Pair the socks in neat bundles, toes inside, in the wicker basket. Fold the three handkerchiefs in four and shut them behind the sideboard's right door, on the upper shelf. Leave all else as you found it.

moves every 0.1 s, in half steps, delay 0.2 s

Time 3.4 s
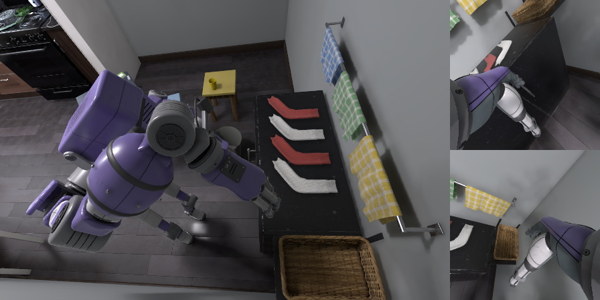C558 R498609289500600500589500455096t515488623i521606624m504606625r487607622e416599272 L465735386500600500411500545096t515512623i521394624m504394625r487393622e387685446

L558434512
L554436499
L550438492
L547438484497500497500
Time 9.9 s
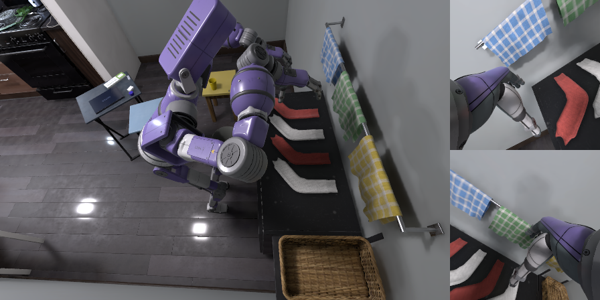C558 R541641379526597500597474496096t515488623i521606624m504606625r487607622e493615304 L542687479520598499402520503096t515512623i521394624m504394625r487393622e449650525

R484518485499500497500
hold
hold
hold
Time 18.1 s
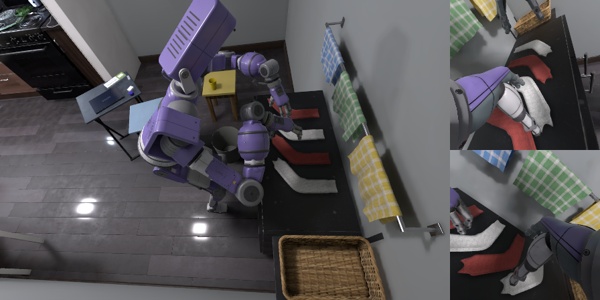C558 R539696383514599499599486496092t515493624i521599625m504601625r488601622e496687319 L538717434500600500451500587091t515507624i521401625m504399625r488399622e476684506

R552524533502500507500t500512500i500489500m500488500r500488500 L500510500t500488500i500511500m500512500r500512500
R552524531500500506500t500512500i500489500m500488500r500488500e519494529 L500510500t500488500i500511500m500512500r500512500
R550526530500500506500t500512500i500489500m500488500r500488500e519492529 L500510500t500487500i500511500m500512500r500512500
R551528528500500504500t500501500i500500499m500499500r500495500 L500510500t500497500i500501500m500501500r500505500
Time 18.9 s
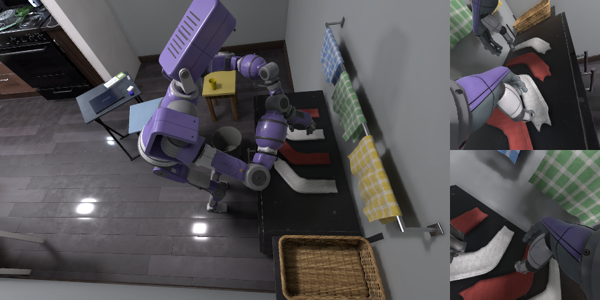C558 R560707396503600500600497496045t515518624i521577625m504579625r488577622e503686333 L538722434500600500451500587039t516478624i521425625m504423625r488423622e475686506

R548532521500500504500t501515497i500493499m500497499 L500510500t501482496i500510498m500503499
R548534519t500501500i500499500m500498500 L500510500t500501500i500499500m500501500
R547538516t501507499i500496500m500497500 L500510500
R545540515t500494502i500503501m500500501 L500510500i500495501
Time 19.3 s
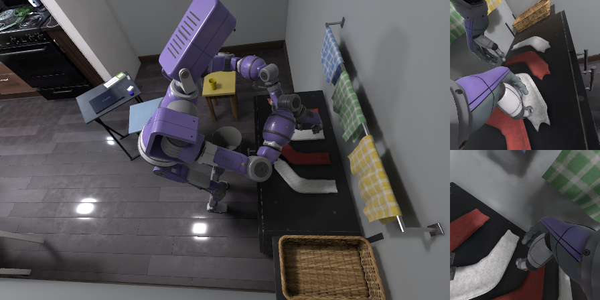C558 R571715402500600499600500497035t515524623i521572625m504574625r488575622e505685341 L538724434500600500451500587031t516474623i521429625m504426625r488425622e475686506

R544540515t500495501 L500510500
R544542513 L500510500
R537536510t500498500 L500508500
R528528506 L500506500
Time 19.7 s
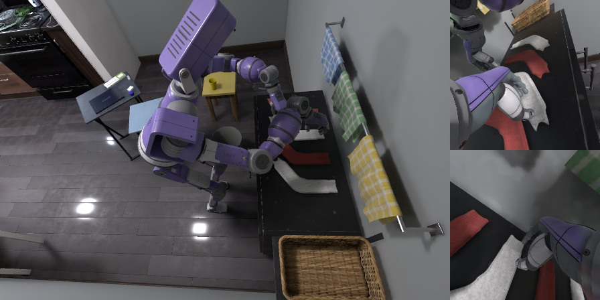C558 R581724405500600499600500497040t515519625i521574626m504574626r488575622e506685349 L538726434500600500451500587039t515480624i521426626m504425625r488425622e474687505

R514514501
R504504500
L500500500
hold
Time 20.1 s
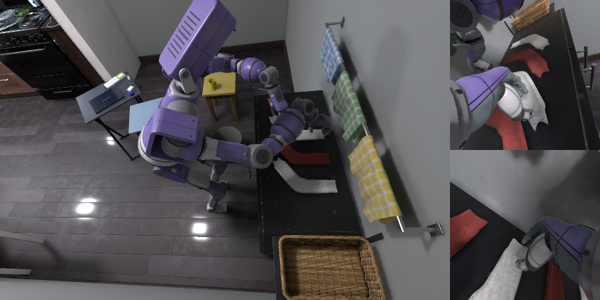C558 R583727405500600500600500497040t515519625i521575626m504574626r488575622e506684352 L538727434500600500451500587039t515480624i521426626m504425625r488425622e474687505

R500502500 L500502500
R501506503 L500508500
R502512505 L500512500
R502516507 L500516500
R502516507 L500516500
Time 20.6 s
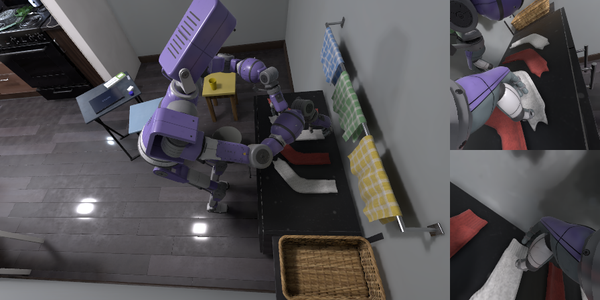C558 R584728406500600500600500496040t515519625i521575626m504574626r488575622e506684353 L538728434500600500451500587039t515480624i521426626m504425625r488425622e474688505

hold
hold
R500500500 L500500500
hold
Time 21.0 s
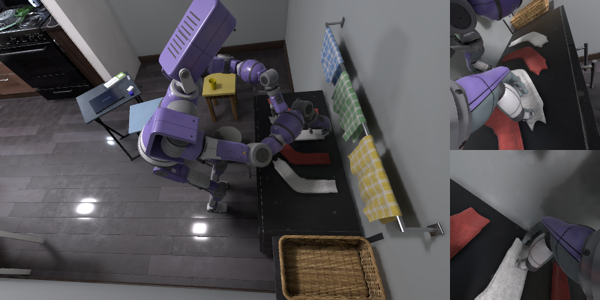C558 R584730407500600500600500497040t515519625i521575626m504574626r488575622e506685354 L538730434500600500451500587039t515480624i521426626m504425625r488425622e473689505

hold
R500506500e503496499 L500506500
R500510500 L500508500
L500506500
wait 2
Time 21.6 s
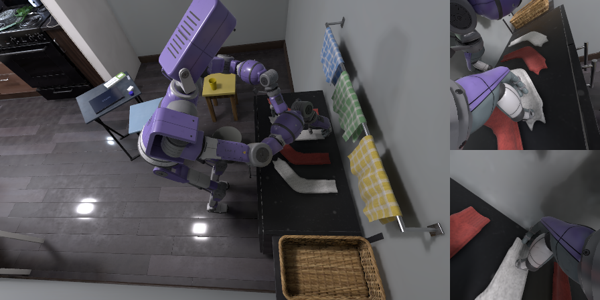C558 R584732407500600500600500496040t515519625i521575626m504574626r488575622e506685354 L538732434500600500451500587039t515480624i521426626m504425625r488425622e473689505

hold
R500502500 L500504500
R500506500 L500506500
hold
hold
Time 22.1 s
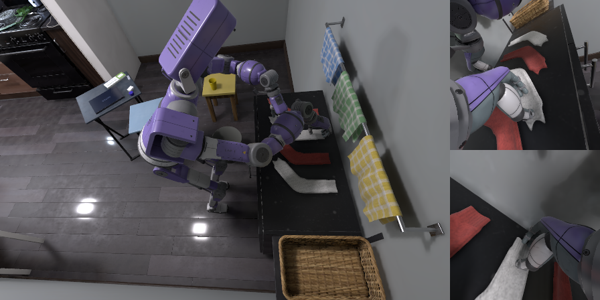C558 R584732407500600500600500497040t515519625i521575626m504574626r488575622e506685354 L538732434500600500451500587039t515480624i521426626m504425625r488425622e473689504

hold
R500502500 L500502500
R500504500 L500504500
hold
hold
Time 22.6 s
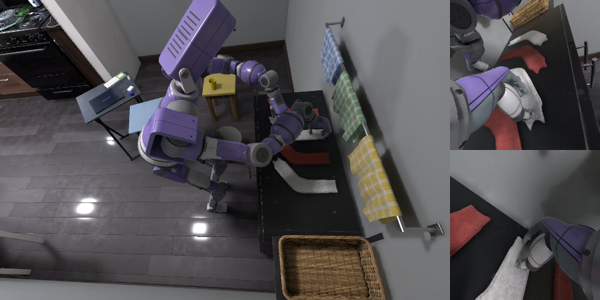C558 R584733407500600500600500497040t515519625i521575626m504574626r488575622e506685354 L538733434500600500451500587039t515480624i521426626m504425625r488425622e473689504

hold
R500502500 L500502500
R500504500 L500504500
hold
hold
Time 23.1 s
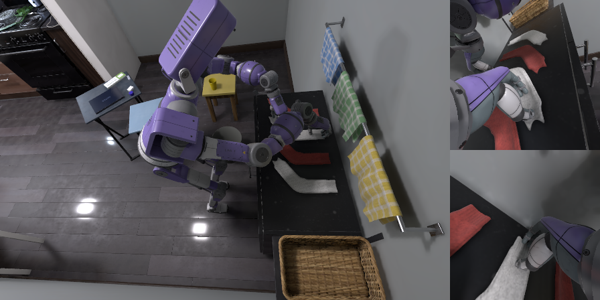C558 R584733407500600500600500496040t515519625i521575626m504574626r488575622e506685354 L538733434500600500451500587039t515480624i521426626m504425625r488425622e473689504

hold
R500502500 L500502500
R500504500 L500504500
hold
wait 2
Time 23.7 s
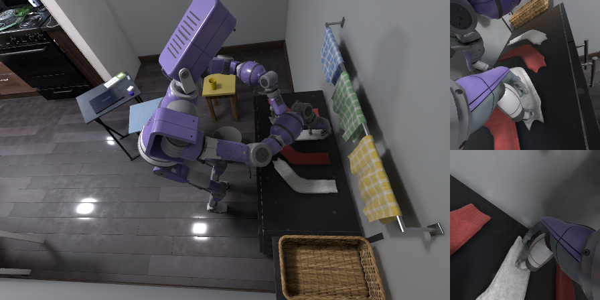C558 R584734407500600500600500497040t515519625i521575626m504574626r488575622e505685354 L538734434500600500451500587039t515480624i521426625m504426625r488425622e472690504

R500502500 L500504500
R500504500 L500506500i500499500
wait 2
Rt500505500i500495500m500495500r500495500 L501506498t500496500i500504500m500504500r500505500
R496504500 L501506496i500505500
R494504500t500505500i500494500m500495500r500495500 L503506497t500496500i500505500m500504500r500505500
R494502500t500505500i500494500m500495500r500495500 L503506497t500496500i500505500m500504500r500505500
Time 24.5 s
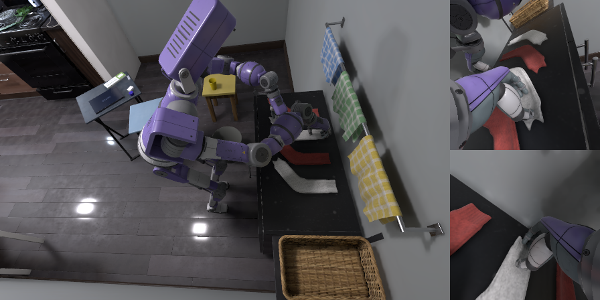C558 R583734407501600500600499497032t515523625i521570626m504570625r488571622e505686354 L538734434500600500451500587033t515478624i521430625m504429625r488429622e473690504

R496502500t500504500i500494500m500495500r500495500 L502506494t500496500i500505500m500504500r500505500
R496504500t500505500i500494500m500495500r500495500 L502506494t500496500i500505500m500504500r500505500
R494504500t500505500i500494500m500495500r500495500 L501506496t500496500i500505500m500504500r500505500
R494502500t500505500i500494500m500495500r500495500 L501506496t500496500i500505500m500504500r500505500
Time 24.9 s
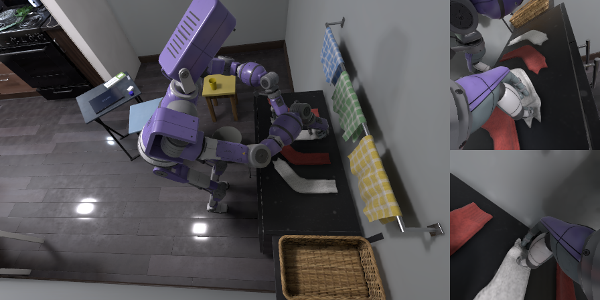C558 R582734407501600500600499497022t515527625i521564626m504565625r488565622e505686353 L539734432500600500451500587025t515475624i521435625m504434625r488435622e474690503

R496502500t500505500i500494500m500495500r500495500 L501506496t500496500i500505500m500504500r500505500
R496504500t500505500i500494500m500495500r500495500 L501506496t500495500i500505500m500504500r500505500
R494502500t500506500i500494500m500495500r500494500 L501504496i500505500m500504501r500505500
R494502500t500506500i500493500m500495500r500494500 L501504496t500495500i500506500m500504501r500505500
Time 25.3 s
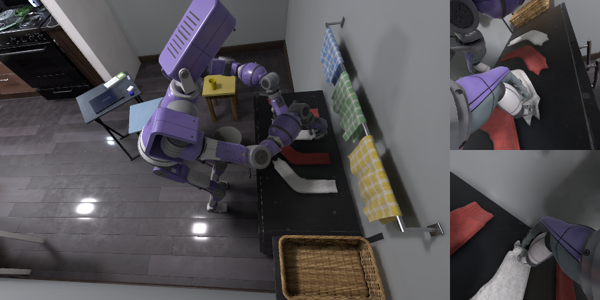C558 R581734407500600500600499497009t515533625i521557626m504558625r488559622e504687353 L540734432500600500451500587015t515470624i521440626m504439625r488441622e474691502

R496504500t500506500i500493499m500495500r500494500 L503506497t500495500i500506500m500505500r500505500
R496504500t500507499i500493498m500494499r500494500 L503506497t500495500i500506500m500505500r500506500
Rt500508499m500494499r500494500 L501506498t500495500i500506499m500505500r500506500
Rt500504499i500497499m500494500 Lt500495500i500506498m500505500r500505500
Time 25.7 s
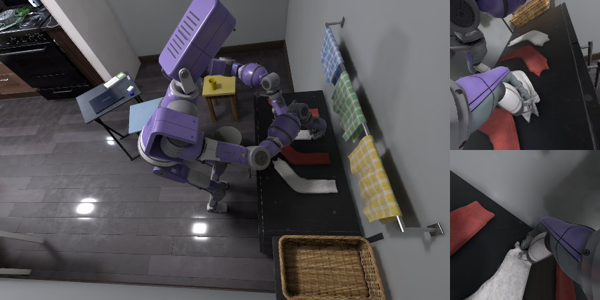C558 R580734407501600500600499497000t515537625i522552626m504551626r488550622e504687352 L540734431500600500451500587003t515464625i521448626m504446625r487449622e475691501

Rt501519494i498489496m500496498 Lt500494500m500505500
Rt504534484i497479491m501491494 Lt500498500m500505500
Rt506545474i497472486m501488492 Lt501488496i499506498m500503498
Lt503472489i498515494m500507496
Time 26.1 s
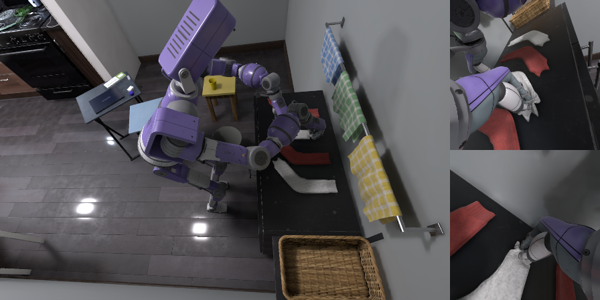C558 R580734407500600500600500497000t515538626i521552626m504550626r488547622e504688352 L540734430500600500451500587000t515464626i521449626m504450626r488453622e475691501

Lt506459478i497524488m501511493
Lt507456475i498526486m501512493
R501502498 L500504500i499527486
R501494498 L498496499i497526486
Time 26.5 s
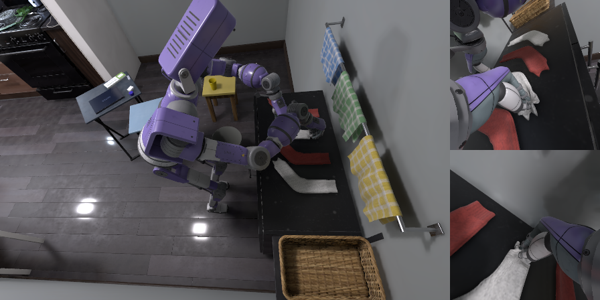C558 R580734407500600500600500497000t516539625i522551626m507551626r488547622e504688352 L540734431500600500451500587000t515462625i521449626m505450625r488453622e475691501

R499482497 L499484497m498513493
R498470495 L498470495
R495464492 L494464493
R493462491 L493464491t506456475
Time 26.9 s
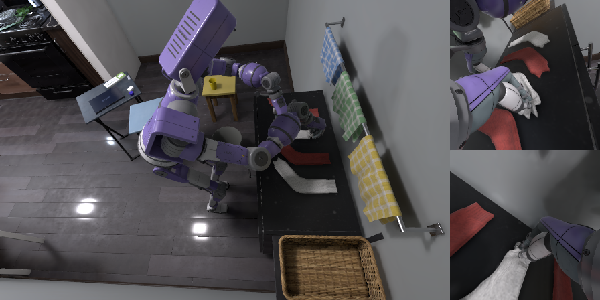C558 R579730406500600500600500496000t516539625i522551626m507551626r488547622e504687350 L540730430500600500451500587000t515462625i522449626m505451625r488453622e476690501

R492464488 L492464486
R490468481 L490468481
R487470478e503492471 L487470478i496527486
R485472477e502492468 L485472477
